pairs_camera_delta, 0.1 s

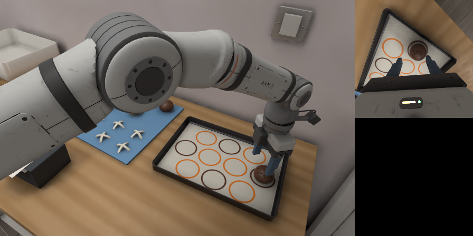R 233 115 659, -3 78 63, 20 62 -76, 64. Base. Camera 558, 4 -78 -63

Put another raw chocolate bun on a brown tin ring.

position x=-34 y=-38 z=+17 rotation rx=+0.4 ry=-3.3 rz=-3.1 | base forward=+0 left=+0 turn_left=+0.0
